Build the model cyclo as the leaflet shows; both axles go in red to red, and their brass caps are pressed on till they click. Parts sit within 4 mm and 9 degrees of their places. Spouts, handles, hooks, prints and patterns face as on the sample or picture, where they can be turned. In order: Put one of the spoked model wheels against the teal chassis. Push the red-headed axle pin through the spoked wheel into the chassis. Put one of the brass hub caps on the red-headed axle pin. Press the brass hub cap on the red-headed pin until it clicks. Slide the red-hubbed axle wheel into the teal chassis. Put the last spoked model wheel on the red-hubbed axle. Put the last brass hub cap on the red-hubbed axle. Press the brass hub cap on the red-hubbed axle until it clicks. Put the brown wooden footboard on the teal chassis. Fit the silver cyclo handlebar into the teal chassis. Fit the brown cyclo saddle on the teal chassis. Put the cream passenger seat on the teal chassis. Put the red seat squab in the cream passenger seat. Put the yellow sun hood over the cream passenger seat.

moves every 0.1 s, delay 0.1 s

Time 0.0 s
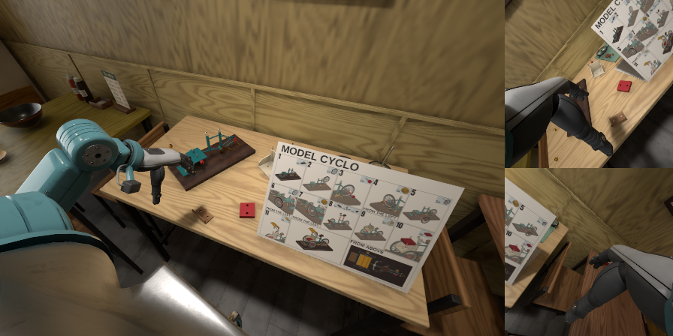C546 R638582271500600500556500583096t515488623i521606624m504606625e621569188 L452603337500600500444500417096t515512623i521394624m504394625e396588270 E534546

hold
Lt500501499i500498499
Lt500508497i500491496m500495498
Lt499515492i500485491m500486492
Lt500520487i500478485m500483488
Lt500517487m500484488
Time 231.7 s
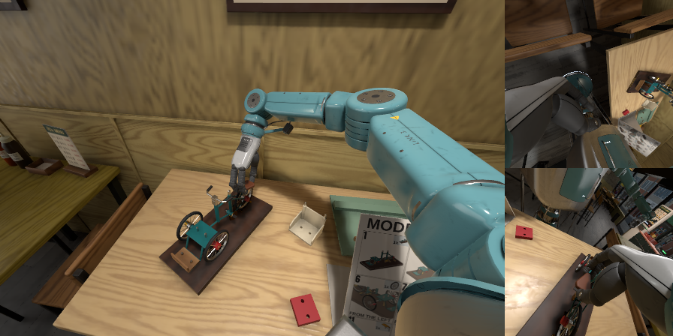C539 R496601360505600494444498417032t514524624i524572625m506570625e554541338 L378585243595500532500400500009t515470624i515436626m506457574e381547174 E464539

R476499503
R488499502
hold
hold
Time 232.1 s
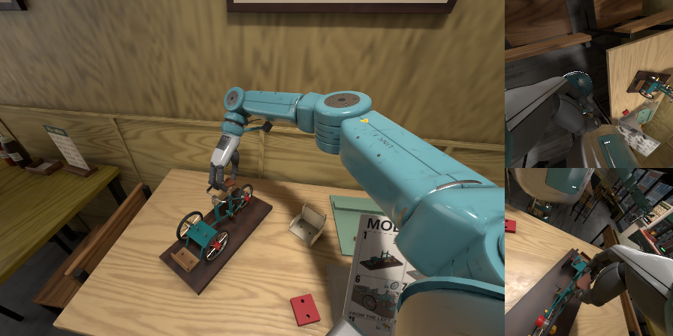C539 R485601361505600496443499418032t514524624i524572625m506570625e542542337 L378585243595500531500400500009t515470624i515436626m506457574e381547175 E464539

hold
R501502501500501499500
R501505501
R501506500499500499500
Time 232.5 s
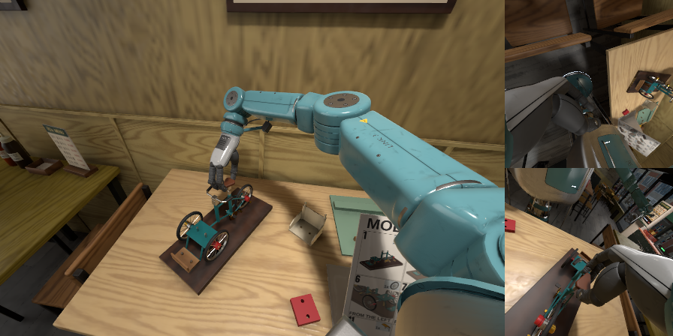C539 R485601362505600496442500418032t514524624i524572625m506570625e542542337 L378585243595500532500400500009t515470624i515436626m506457574e381547175 E464539

R500505500
R500505500
R501505500
R501505500
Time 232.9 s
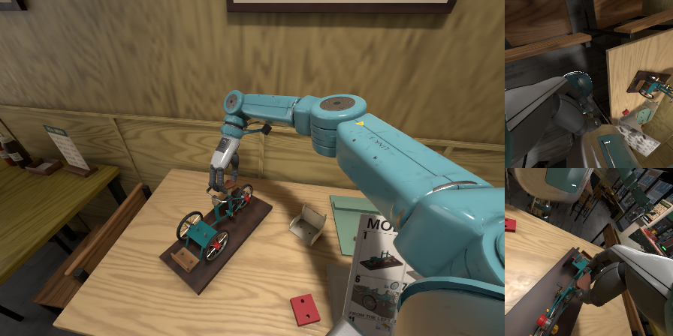C539 R485603362506600495442499418032t514524624i524572625m506570625e541544337 L378585243595500532500400500009t515470624i515436626m506457574e381547175 E464539

R500504500e499498500
R500503500
hold
hold
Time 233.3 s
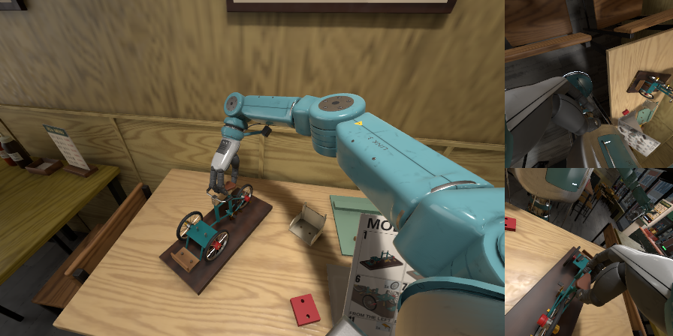C539 R485604362506600495442499418032t514524624i524572625m506570625e541543337 L378585243595500532500400500009t515470624i515436626m506457574e381547175 E464539

Rt502511498i499493499m500494499
Rt501504500i500498500m500498500
Rt500499500i500501500m500501500
Rt500499500i500501500m500501500
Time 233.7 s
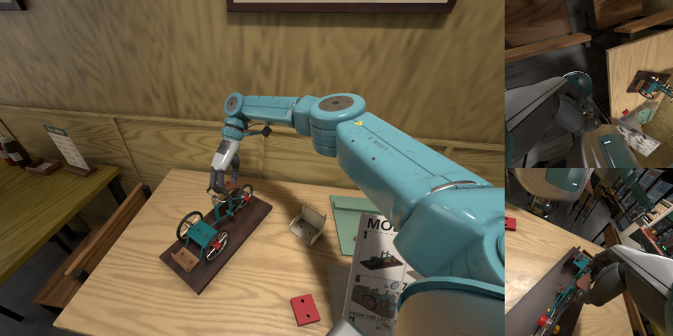C539 R485604361506600495442499418033t514523624i524572625m506571625e541543337 L378585243595500532500400500009t515470624i515436626m506457574e381547174 E464539

Rt500499500i500502500m500502500
Rt500498500i500502500m500502500
R500500500t500497500i500504500m500504500
hold
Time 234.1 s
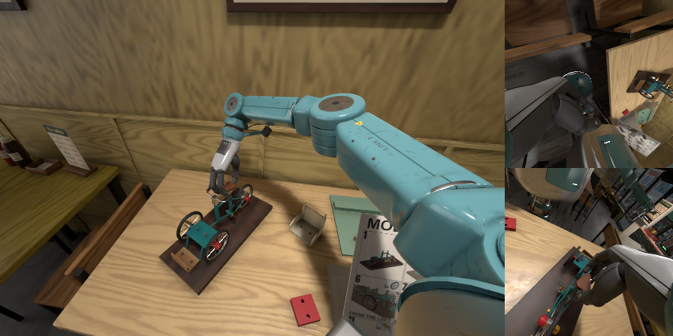C539 R485605361506600495442499418037t514521624i524574625m506573625e541544337 L378585243595500532500400500009t515470624i515436626m506457574e381547174 E464539

Rt500498500i500501500
Rt501498500
Rt501497500i500501500m500502500
Rt501496500i500502500m500503500
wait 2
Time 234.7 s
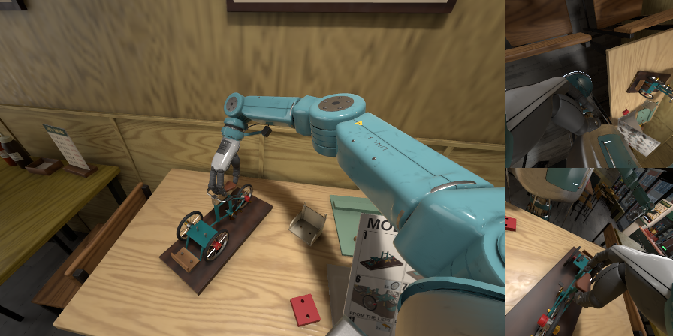C539 R485604361506600495442499418047t515516624i524578625m506578625e541544337 L378585243595500532500400500009t515470624i515436626m506457574e381547174 E464539

R500499500
R500494500501500501500
R500489499
R500488499502500503500
R500492498503500504500
